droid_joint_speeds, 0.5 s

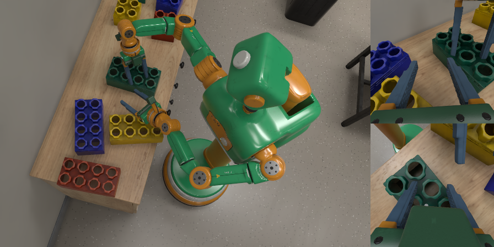R joints -42 65 52 98 95 -103 -97, 222 -369 99, 0 37 -93, 100 -1 -1, 56. L joints 60 -16 -96 77 -154 31 42, 293 -302 119, 21 -86 -46, -97 -24 2, 56. Torso joints 792. Camera 517 141 1285, -28 -21 -94, -85 51 14

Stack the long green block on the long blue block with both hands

[0.01, -0.02, -0.10, -0.04, -0.03, 0.09, -0.04, 0.31, 0.00, 0.00, 0.00, 0.00, 0.00, 0.00, 0.00, 0.30, 0.000]
